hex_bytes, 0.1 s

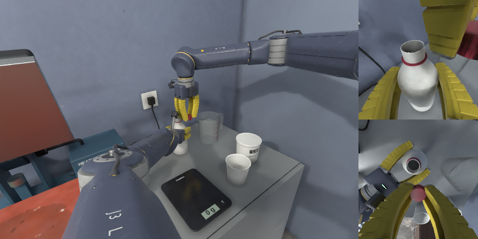R 15 329 690, 0 100 0, 81 0 59, 22. L -28 424 740, 21 35 91, 97 0 -23, 71. Camera 532, -3 44 90, 100 7 0

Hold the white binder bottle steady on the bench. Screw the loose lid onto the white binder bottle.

8B57C87F87FB803820FBA8007FF800800800800717
